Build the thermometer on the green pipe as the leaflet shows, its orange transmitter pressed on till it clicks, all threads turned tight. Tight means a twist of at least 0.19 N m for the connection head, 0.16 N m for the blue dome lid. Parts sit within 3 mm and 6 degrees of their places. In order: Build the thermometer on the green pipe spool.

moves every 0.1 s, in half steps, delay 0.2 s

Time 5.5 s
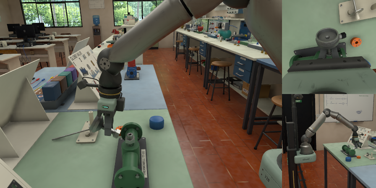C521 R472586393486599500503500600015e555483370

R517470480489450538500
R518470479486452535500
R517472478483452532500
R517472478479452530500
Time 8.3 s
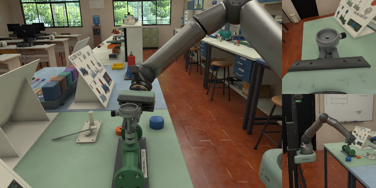C521 R489573375478541411403500524015e574495419

R499504502
R500502500500502500515
hold
R500500500
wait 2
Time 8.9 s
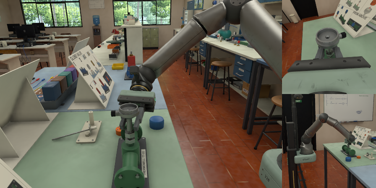C521 R489573375477541412403500525030e574495419

hold
R504494517500500500509
R508484533502498501521
R514472554507496504500
R514464563516494509505
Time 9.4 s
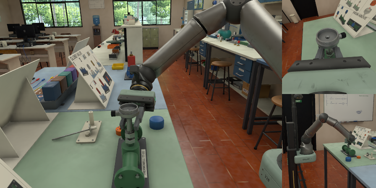C521 R489572377477541412403500525030e575494419

R513464549532488515500
R509466529545480521505
R506466518551472523500
R504468520553470522505
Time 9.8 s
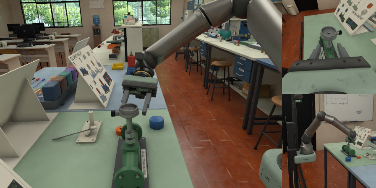C521 R492565388479551417402490519056e580489416

R504470517551466520500
R502470510550460519500
R498478493551450520500
R494488474551438523505
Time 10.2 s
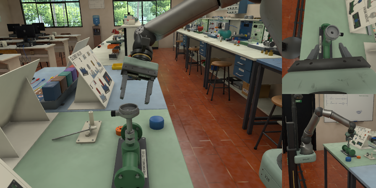C521 R493558392484577438405472489066e582479404

R490494462550428522500
R490496460549424516503
R490496457547422509500
R490496460544426504500
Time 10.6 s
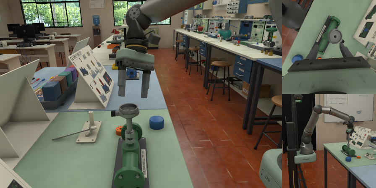C521 R492555388492594466427471438071e582474393

R491504468534440500500
R493514478523458498494
R496524489513478498500
R500526497
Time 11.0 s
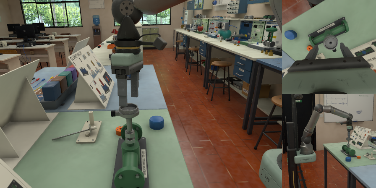C521 R490554380499600495472495404074e578473385

R502518501
R500508500
R498504499
R500502500
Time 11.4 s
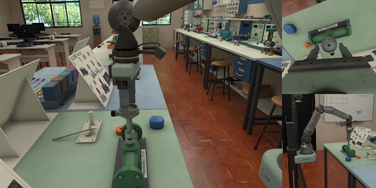C521 R490559379500600500482500402068e576474385

hold
hold
hold
R500500500500500500474
hold
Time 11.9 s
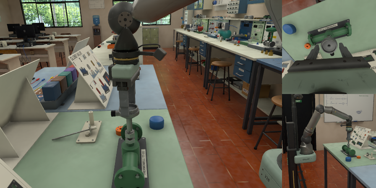C521 R490560378500600500482500402068e576474385

hold
hold
R500500500500524500500
R500500500500566500500
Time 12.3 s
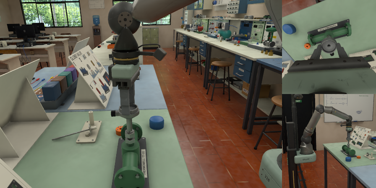C521 R490560378500600500482500402051e576474385

R500500500500596500500
R502500501500606500500
R500500503500606500500
R500500503500606500500
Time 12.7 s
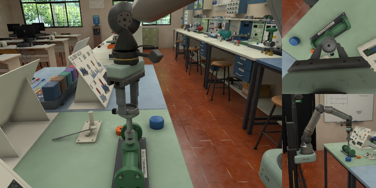C521 R490560378500600500442500418051e576473382

R502500501500606500500
R502500501500606500500
R500500503500606500500
R500500503500606500500
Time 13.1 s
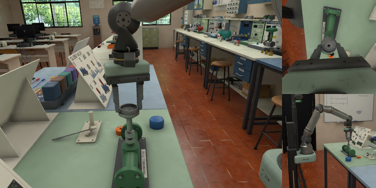C521 R490560378500600500401500485051e575472378

R500500503500606500500
R502500501500606500500
R502500501500590500500
R500500503500562500500
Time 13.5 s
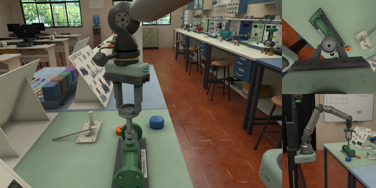C521 R490560378500600500421500561051e575472374

R500500503500542500500
R500500503500536500500
R502500501500536500500
R502500501500536500500
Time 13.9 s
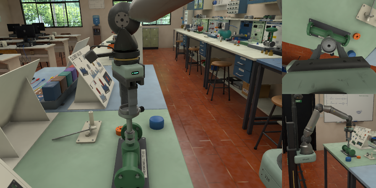C521 R490560378500600500462500593051e575471372

R500500503500534500500
R500500503500534500500
R500500503500534500500
R502500501500534500500
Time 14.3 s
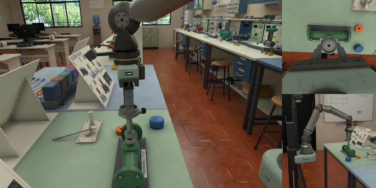C521 R490560378500600500488500599051e575471370

R502500501500534500500
R502500501500534500500
R502500501500552500500
R502500501500580500500
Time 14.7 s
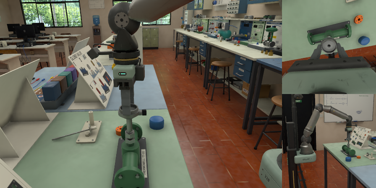C521 R490560378500600500515500599051e575471369

R502500501500582500500
R502500501500560500500
R502500501500542500500
R502500501500536500500
